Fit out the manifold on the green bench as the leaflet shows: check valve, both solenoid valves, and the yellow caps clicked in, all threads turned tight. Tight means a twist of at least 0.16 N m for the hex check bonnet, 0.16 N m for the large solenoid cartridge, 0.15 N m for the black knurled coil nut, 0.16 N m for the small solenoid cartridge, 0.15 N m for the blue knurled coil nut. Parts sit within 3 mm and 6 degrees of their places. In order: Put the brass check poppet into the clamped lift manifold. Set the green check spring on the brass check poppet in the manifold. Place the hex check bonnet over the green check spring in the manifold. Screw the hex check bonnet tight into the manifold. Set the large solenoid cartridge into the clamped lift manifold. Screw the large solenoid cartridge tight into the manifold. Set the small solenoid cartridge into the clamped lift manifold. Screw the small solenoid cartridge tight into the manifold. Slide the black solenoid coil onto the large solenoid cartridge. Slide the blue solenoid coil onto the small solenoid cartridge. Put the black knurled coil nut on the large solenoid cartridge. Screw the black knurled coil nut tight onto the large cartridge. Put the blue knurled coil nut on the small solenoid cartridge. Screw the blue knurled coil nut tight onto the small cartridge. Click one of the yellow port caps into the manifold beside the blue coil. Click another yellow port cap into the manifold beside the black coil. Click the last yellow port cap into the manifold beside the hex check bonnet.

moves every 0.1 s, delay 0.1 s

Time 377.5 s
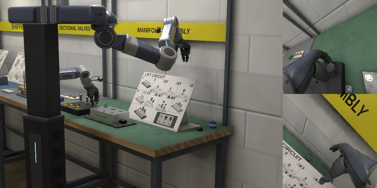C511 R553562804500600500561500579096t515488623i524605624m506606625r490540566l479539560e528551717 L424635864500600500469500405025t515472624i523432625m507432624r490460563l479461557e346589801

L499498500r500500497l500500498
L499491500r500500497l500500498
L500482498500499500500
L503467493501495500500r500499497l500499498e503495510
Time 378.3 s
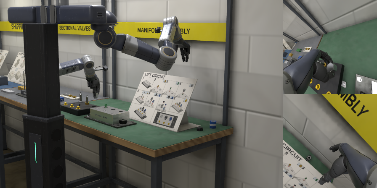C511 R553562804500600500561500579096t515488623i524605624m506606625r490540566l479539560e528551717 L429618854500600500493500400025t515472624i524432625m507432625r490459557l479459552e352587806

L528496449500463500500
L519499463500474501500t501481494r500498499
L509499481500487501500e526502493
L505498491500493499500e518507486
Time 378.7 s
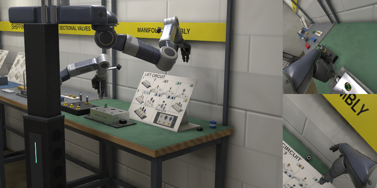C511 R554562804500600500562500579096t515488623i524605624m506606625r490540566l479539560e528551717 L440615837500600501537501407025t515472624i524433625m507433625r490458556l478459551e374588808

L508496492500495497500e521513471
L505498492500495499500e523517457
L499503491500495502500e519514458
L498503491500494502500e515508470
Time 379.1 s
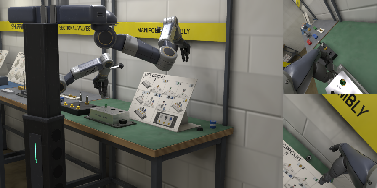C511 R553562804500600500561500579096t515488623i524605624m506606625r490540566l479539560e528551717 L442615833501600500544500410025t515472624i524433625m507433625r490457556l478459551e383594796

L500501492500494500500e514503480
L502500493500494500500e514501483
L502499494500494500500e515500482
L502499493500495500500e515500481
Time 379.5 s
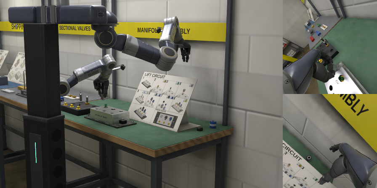C511 R554562804500600500562500579096t515488623i524605624m506606625r490540566l479539560e528551717 L443616830500600500552500415025t515472624i524433625m507433625r490457556l478459551e389596785

L503499492501495500500e514499482
L503499491501494500500e514498483
L504499490500493500500e515497482
L505499488500491500500e519494478
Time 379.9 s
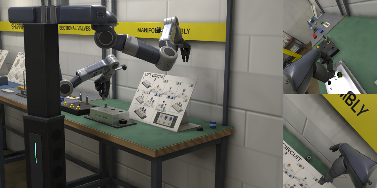C511 R554562804500600500561500579096t515488623i524605624m506606625r490540566l479539560e528551717 L445616827500600501560501420025t515472624i524433625m507433625r490457556l478459551e394596776

L505499488500492500500e519493478
L502500492500495500500e511496487
hold
hold
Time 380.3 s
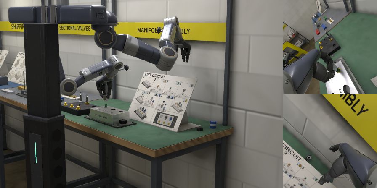C511 R554562804500600500561500579096t515488623i524605624m506606625r490540566l479539560e528551717 L447616823500600500567501426025t515472624i524433625m507433625r490457556l478459551e401594768

hold
hold
hold
L498499500
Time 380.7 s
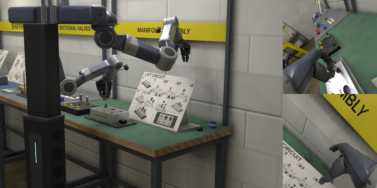C511 R553562804500600500561500579096t515488623i524605624m506606625r490540566l479539560e528551717 L447616823500600500567501426025t515472624i524433625m507433625r490457556l478459551e401594768

hold
hold
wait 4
Lt503481494m499510496
hold
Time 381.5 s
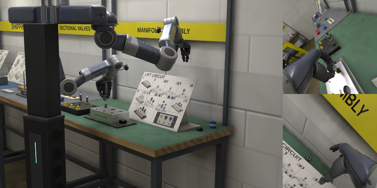C511 R554562804500600500561500579096t515488623i524605624m506606625r490540566l479539560e528551717 L447616823500600500567501426025t515472624i524433625m507433625r490457556l478459551e401594768

hold
L499501498499500499500
L499503498
L499506499
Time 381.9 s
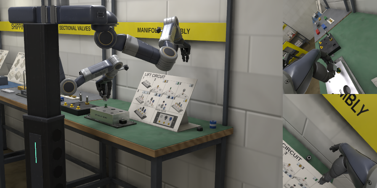C511 R554562804500600500561500579096t515488623i524605624m506606625r490540566l479539560e528551717 L447616823500600500567500426025t516472624i524433625m506433625r490457556l478459551e401594768

L499508499
L499509499
L498509499
L498509500t501481495
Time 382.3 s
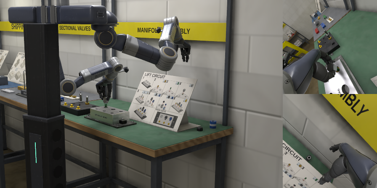C511 R554562804500600500561500579096t515488623i524605624m506606625r490540566l479539560e528551717 L447620823500600499567499426025t516472624i524433625m506433625r490457556l478459551e400594768

L498510500
L498510500
L498508499
L498505499
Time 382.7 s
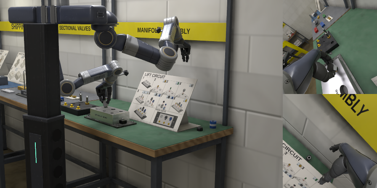C511 R554562804500600500561500579096t515488623i524605624m506606625r490540566l479539560e528551717 L447624823500600499567500426025t516472624i524433625m506433625r490457556l478459551e398595768

hold
L498501499
hold
hold
Lt500481494m499509497
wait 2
L498501499500512500500t500483495i499509498
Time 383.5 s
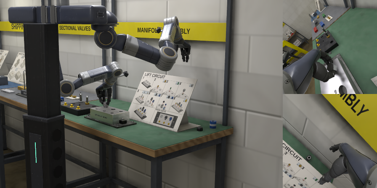C511 R554562804500600500561500579096t515488623i524605624m506606625r490540566l479539560e528551717 L447626823501600500567499426025t516472624i524432625m506433625r490457556l478459551e398595768

L498501499500525500500t499485496i499508498m500508498
L498501499500538500500t499487496i499507498m500507498
L498501499500548500500m500506498
L498501499500553500500t499488497
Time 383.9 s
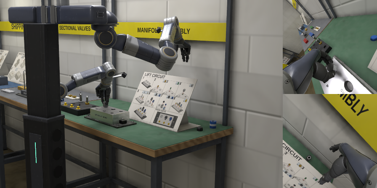C511 R554562804500600500561500579096t515488623i524605624m506606625r490540566l479539560e528551717 L447626823500600499530499405025t515472624i524432625m506432625r490457556l478459551e388598767

L498501499500554499500
L498501498501553499500t499487497
L498500498501551499500
L498500499500549499500
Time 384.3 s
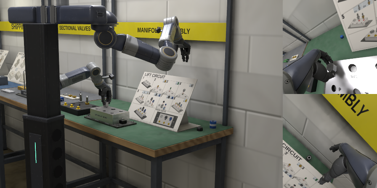C511 R553562804500600500561500579096t515488623i524605624m506606625r490540566l479539560e528551717 L447626822500600499453499412025t515472624i524432625m506432625r490457556l478459551e370601765

L498500499500547499500
L498500499501547499500
L498500499501547499500
L498500500500547499500
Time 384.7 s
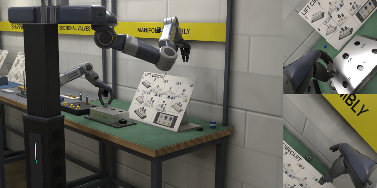C511 R553562804500600500562500579096t515488623i524605624m506606625r490540566l479539560e528551717 L447626822500600500407500464025t514472624i524432625m506432625r490457556l478459551e369601764

L498500500500550500500
L498500499501552500500e543492527
L499500499500553499500
L499500499500552499500
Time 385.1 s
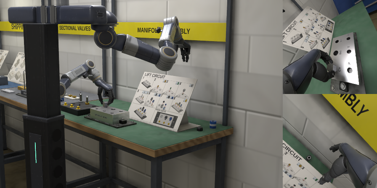C511 R553562804500600500561500579096t515488623i524605624m506606625r490540566l479539560e528551717 L447626822500600500407500537025t514473624i524433625m506432625r490457556l478459551e384599773

L499500500500550500500t502486496i500506499
L499499499501546500500e518484534
L500499499501536500500e501488535
L499499499500525500500e489491535
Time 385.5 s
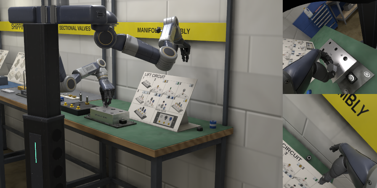C511 R553562804500600500561500579096t515488623i524605624m506606625r490540566l479539560e528551717 L447626823501600500455500589025t515474624i524433625m506433625r490457556l478459551e395593787

L498499499500521500500e487491533
L499500499500520500500t499487496i499505498m500505498e491489530
L499500499500520500500e494486528
L499499499500523499500e497482529
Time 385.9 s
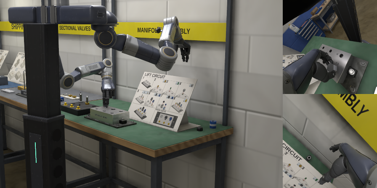C511 R553562804500600500561500579096t515488623i524605624m506606625r490540566l479539560e528551716 L447626823500600500486500599025t516473624i524433625m506434625r490457556l478459551e390589801

L499500499500526499500t499488497i499504499m500504498e500479530
L499500499500517500500t500495499i500502500m500502500e501484522
L499499499500503500500t500501500i500499500m500499500
L499499499500489500500t500502500i500498500m500498500e491501503
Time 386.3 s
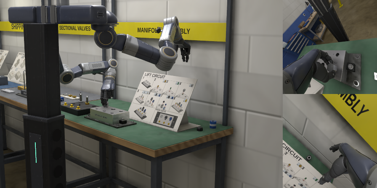C511 R553562804500600500561500579096t515488623i524605624m506606625r490540566l479539560e528551716 L447626823500600500514500599026t516474624i524433625m506433625r490457556l478459551e389582812

L498500499500478500500t500503500i500497500m500497500
L498500499500465500500t500504500i500496500m500496500
L498500499500454500500t500505500i500496500m500495500r500502504l500501503
L498500499500448500500t500504500i500496500r500501504
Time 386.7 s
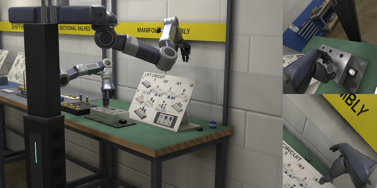C511 R554562804500600500561500579096t515488623i524605624m506606625r490540566l479539560e528551717 L447626822500600500473500596034t515478624i524429625m506429625r490457556l478459551e383586809

L498499499500447500500r500502507l501502506
L499499499500447500500l501501503
L500499500500447500500r500500504l500500502
L500500500500447500500i499500500r500500502l500500502
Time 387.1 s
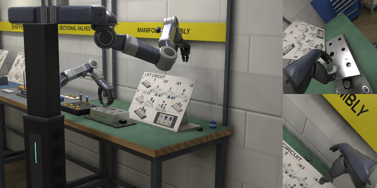C511 R553562804500600500562500579096t515488623i524605624m506606625r490540566l479539560e528551717 L447626822500600500412500547040t515481624i524426625m506426625r490459563l479461556e373597791

L499500499500447500500m501499500r500500502
L499500499500448500500
L499500499500450500500r500500502l500500502
L500500499501452500500
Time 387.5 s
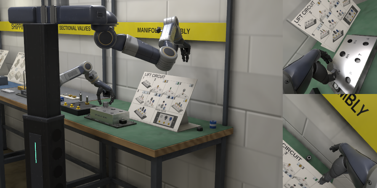C511 R553562804500600500561500579096t515488623i524605624m506606625r490540566l479539560e528551717 L447626823500600499405500470041t515481624i523426625m507425625r490459565l478461558e368601771

L500500499501453500500
L500500499500454501500
L500500499500454501500l501500500
L500500500500453501500
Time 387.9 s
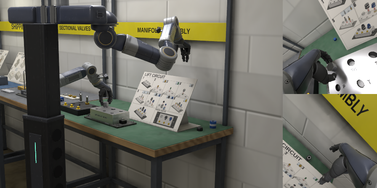C511 R553562804500600500561500579096t515488623i524605624m506606625r490540566l479539560e528551717 L447626822500600499447499415041t515481624i523426625m507425625r490459566l478461559e366601766

L500500500500451501500
L500500500500448501500
L500500500500447501500
L499499500500451501500t500496500i500504500m500504500
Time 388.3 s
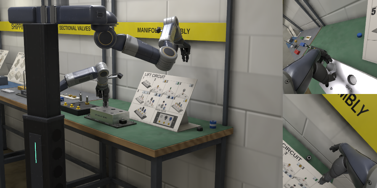C511 R553562804500600500561500579096t515488623i524605624m506606625r490540566l479539560e528551717 L447626823501600500520499402041t515481624i523426625m507425625r490459566l479461559e376600779

L499498500500465501500e534490509
L499498499499479501500t500496500m500504500e525495489
L498499499499485501500t500497500i500504500m500504500e522498477
L498500499500487500500t500497500m500504500e521498475
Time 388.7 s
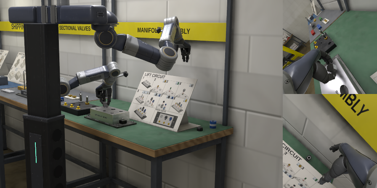C511 R554562804500600500561500579096t515488623i524605624m506606625r490540566l479539560e528551717 L447626823501600500563499422033t515477624i523430625m507429625r490459566l479461559e390596783

L498500499500489500500t500497500i500503500m500504500e517497481
Lt500497500i500499500
L499500499t499500500i500500501m499500500
Lt500495499i500503499m499502499r500500498l500500499
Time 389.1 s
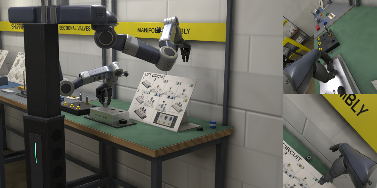C511 R554562804500600500562500579096t515488623i524605624m506606625r490540566l479539560e528551717 L447626823501600500572500430028t515475624i524431625m507433625r490459566l479461559e396595775

Lt500493498i500505499m500503499r500500497l500500497
L498500499500505500500t500494499i500504499
L498499499500516500500t500493498m500504499r500500497l501500497
L498499500500530500500t500492498i499504499r500500497l501499498
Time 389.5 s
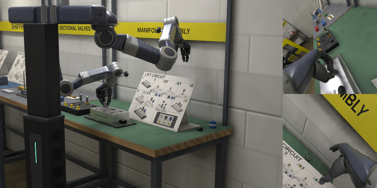C511 R554562804500600500561500579096t515488623i524605624m506606625r490540566l479539560e528551717 L447626823500600500567500426026t516474624i524432625m506433625r490459564l479461557e396596775

L498500500500543500500t500491498i499505499m500504499l501499498
L498500499500551499500t499492498i499504499r500500497l500500498
L498500499500553499500t499491498i499504499m500504499l500500498
L499500499501553499500t499489497i499505499m500505498r500500497l500500498
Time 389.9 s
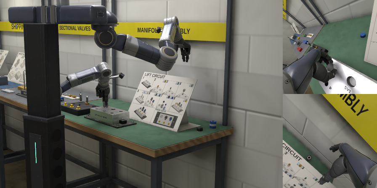C511 R553562804500600500561500579096t515488623i524605624m506606625r490540566l479539560e528551717 L447626823500600499507499400025t516473624i524432625m506433625r490459560l479460554e381600772

L499500499501551499500t499488497i499506499m500506498r500499497l500499498
L498500499500549499500
L498500499500548499500l500499499
L499500499500547499500r499499499l500499499
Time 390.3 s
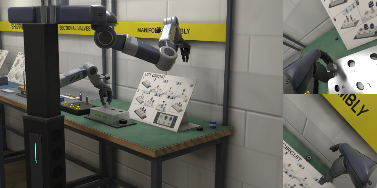C511 R553562804500600500561500579096t515488623i524605624m506606625r490540566l479539560e528551717 L447626822500600499437499423024t516472624i524432625m506433625r490459557l479459552e367601765

L499500499500547499500
L498500499500547499500
L498500499500549500500
L499500499500552500500
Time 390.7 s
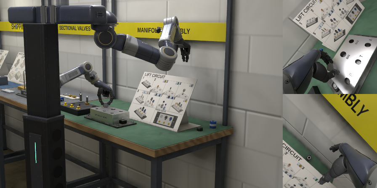C511 R553562804500600500561500579096t515488623i524605624m506606625r490540566l479539560e528551717 L447626822500600500402500483024t515472624i524433625m506433625r490458557l478458551e370601767

L499500499500554499500
L499500499500554499500
L499500499500554500500
L499499499501554500500
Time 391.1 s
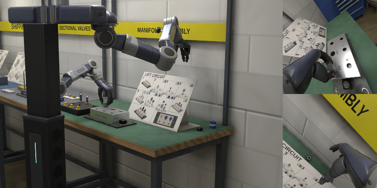C511 R553562804500600500561500579096t515488623i524605624m506606625r490540566l479539560e528551717 L447626823500600500419501559024t515473624i523433625m506434625r490458557l478458551e383598781

L499499499500547500500e524483531
L499499499500536500500e515485525
L500499499500529500500e502486529
L499499499500527499500e494484534
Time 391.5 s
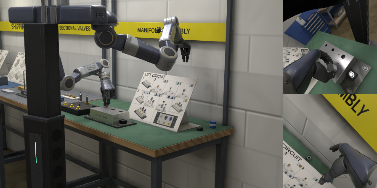C511 R554562804500600500561500579096t515488623i524605624m506606625r490540566l479539560e528551717 L447626823500600500471501596025t516474624i523434625m506434625r490458556l478458551e392592795

L499499499501527499500e494481535
L499500499501528500500i500504499r500499499e498478534
L499500499500520500500t500494498i500502499m500502499e500482525
L498499499499506500500t500501500i500499500m500499500r500501500
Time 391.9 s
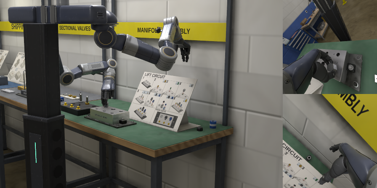C511 R553562804500600500561500579096t515488623i524605624m506606625r490540566l479539560e528551716 L447626823500600500511500599024t516473624i524434625m506434625r490457556l478458551e389584809

L498499499500492500500t500502500i500498500m500498500r500501500e493500504
L498499499500480500500t500503500i500497500m500497500
L498500499500467500500t500503500i500496500m500496500
L499500499500455500500t500505500i500494500m500494500r500501502l500501502
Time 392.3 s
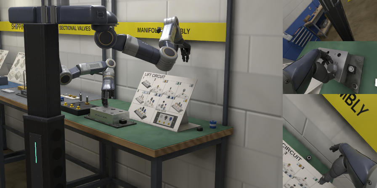C511 R554562804500600500561500579096t515488623i524605624m506606625r490540566l479539560e528551716 L447626823500600500493500600030t516476624i524431625m506431625r490458556l478458551e386584811

L499500499500449500500r500501506l500501503
L499500499500447500500l501503504
L499499499500447500500t499501500l501502505
L499499499500447499500r500500502l500500503
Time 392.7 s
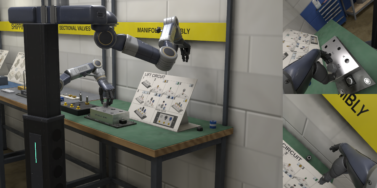C511 R553562804500600500561500579096t515488623i524605624m506606625r490540566l479539560e528551717 L447626822500600500426500567040t516481624i524426625m506426625r490460562l479460555e376594797

L499500499500447500500r500500502l500500503
L499500499500448500500r500500502
L499500499500448500500r500500502l501501502
L499500499500447500500r500500502
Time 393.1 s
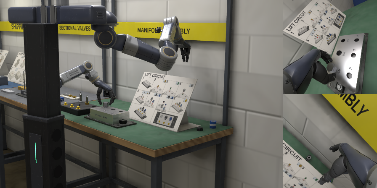C511 R553562804500600500561500579096t515488623i524605624m506606625r490540566l479539560e528551717 L447626822500600499400500493040t515481624i524426625m506426625r490460564l478461558e369600776

L500499499500449500500l500500501
L500499500501452501500
L500500500501454501500
L501500499500455500500
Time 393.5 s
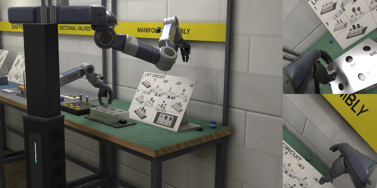C511 R553562804500600500561500579096t515488623i524605624m506606625r490540566l479539560e528551717 L447626822500600499432500426040t515481624i524426625m506426625r490460566l478461559e366601765

L500501499500454500500
L500500500500451501500
L500500500500448501500
L499499500500447501500
